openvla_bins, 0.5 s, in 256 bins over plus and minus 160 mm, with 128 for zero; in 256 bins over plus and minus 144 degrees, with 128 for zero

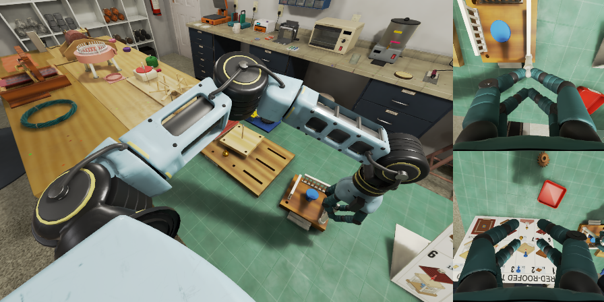R 492 251 138, 0 67 74, -83 -41 37, 26, tips 19 -22 131, 19 21 131, -19 22 131, -19 -21 131. L 295 161 466, -1 67 74, 81 44 -39, 3, tips 19 9 130, 19 -10 130, -19 -6 130, -19 5 130. Base. Camera 592, 0 -68 -74

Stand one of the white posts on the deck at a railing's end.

129 128 128 128 128 128 59 128 128 128 128 128 128 128 128 128 128 128 128 128 123 121 129 128 128 0 128 128 128 128 128 128 128 128 128 128 128 128 128 128 128
